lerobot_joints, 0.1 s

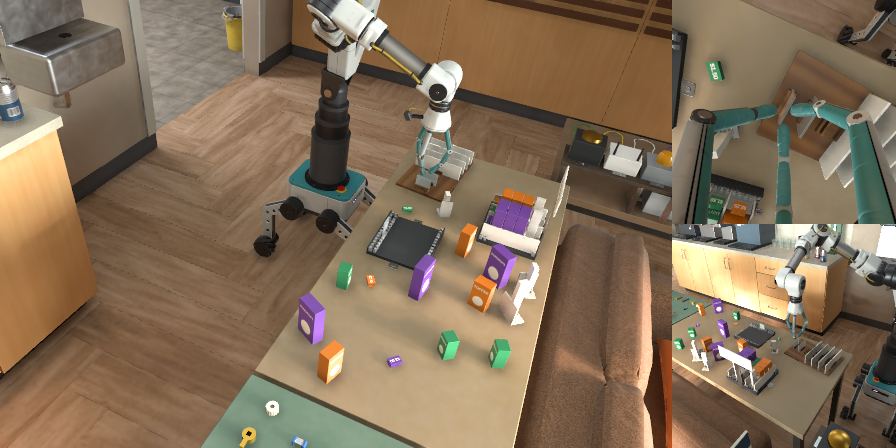R joints -15 126 -1 95 -56 64 102, 506 -461 881, -1 -1 -100, 15 99 -1, 19, tips 0 -16 199, 14 8 199, -14 8 199. Torso joints 236. Base. Camera 783 -1876 1781, -28 73 -63, 90 42 8
{"j1.pos": -14.5, "j2.pos": 125.9, "j3.pos": -0.8, "j4.pos": 94.7, "j5.pos": -56.4, "j6.pos": 63.8, "j7.pos": 102.5, "grip.pos": 11, "thumb_x.pos": 0.0, "thumb_y.pos": -16.5, "thumb_z.pos": 199.4, "index_x.pos": 13.7, "index_y.pos": 7.9, "index_z.pos": 199.3, "middle_x.pos": -14.0, "middle_y.pos": 7.8, "middle_z.pos": 199.0, "t1.pos": 236.4, "forward.pos": 0.0, "left.pos": 0.0, "turn_left.pos": 0.0}

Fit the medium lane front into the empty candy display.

{"j1.pos": -15.5, "j2.pos": 125.4, "j3.pos": -0.1, "j4.pos": 95.7, "j5.pos": -57.0, "j6.pos": 62.5, "j7.pos": 101.1, "grip.pos": 11, "thumb_x.pos": 0.0, "thumb_y.pos": -16.5, "thumb_z.pos": 199.4, "index_x.pos": 13.9, "index_y.pos": 7.8, "index_z.pos": 199.2, "middle_x.pos": -14.1, "middle_y.pos": 7.7, "middle_z.pos": 198.9, "t1.pos": 236.4, "forward.pos": 0.0, "left.pos": 0.0, "turn_left.pos": 0.0}
